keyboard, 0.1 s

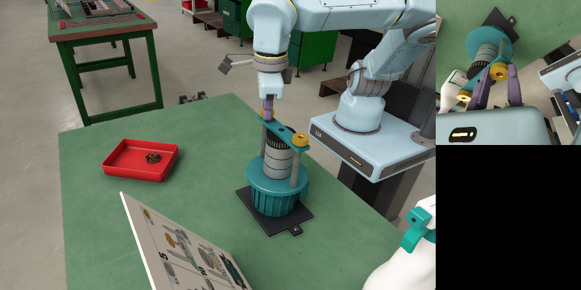R 99 305 565, 0 100 0, 7 0 100, 27. Camera 1364, -1 58 81, 100 2 0

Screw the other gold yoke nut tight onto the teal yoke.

> d1 r1 e5 x27
